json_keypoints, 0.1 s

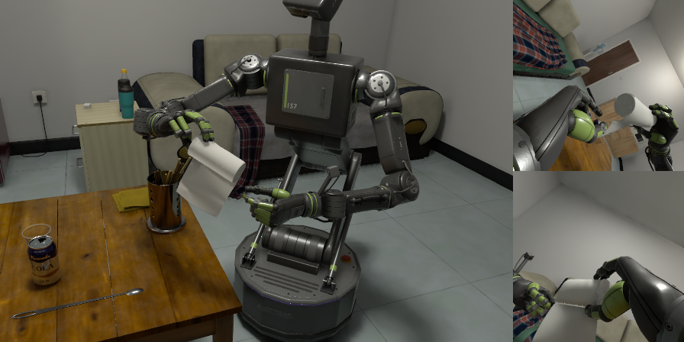R 601 -102 937, 36 81 -47, 15 44 88, 51, tips 15 10 124, 24 74 125, 7 77 126, -10 43 56, -22 42 51. L 592 14 836, 9 -98 20, -99 -7 9, 4, tips 15 -33 124, 16 -61 124, 6 -43 73, -10 -40 65, -21 -39 59. Camera 1427 360 1323, -84 -33 -43, -39 92 5
{"right": {"points": [557.3, -198.8, 992.7, 595.3, -117.6, 905.4, 606.2, -86.3, 968.0], "thumb": [14.9, 10.1, 124.4], "index": [23.8, 74.4, 125.3], "middle": [6.6, 77.4, 125.7], "ring": [-9.8, 42.9, 55.6], "little": [-21.9, 42.0, 51.1]}, "left": {"points": [581.8, 131.3, 811.7, 580.4, 13.4, 837.0, 604.3, 15.1, 834.9], "thumb": [15.0, -33.1, 123.5], "index": [15.6, -60.7, 124.4], "middle": [6.4, -43.5, 73.3], "ring": [-9.6, -40.1, 65.3], "little": [-21.4, -39.0, 58.7]}}

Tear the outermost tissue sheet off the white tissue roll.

{"right": {"points": [557.3, -198.7, 992.8, 596.5, -114.2, 912.0, 605.1, -89.4, 961.7], "thumb": [16.0, 27.7, 122.4], "index": [22.8, 66.9, 124.7], "middle": [6.4, 69.3, 123.9], "ring": [-10.7, 42.6, 55.8], "little": [-21.5, 42.0, 51.2]}, "left": {"points": [578.7, 117.1, 803.8, 577.3, 1.0, 837.3, 606.0, 3.3, 834.3], "thumb": [14.5, -29.3, 124.3], "index": [14.9, -63.8, 125.0], "middle": [6.4, -43.5, 74.3], "ring": [-9.6, -40.2, 65.2], "little": [-21.3, -39.1, 59.3]}}
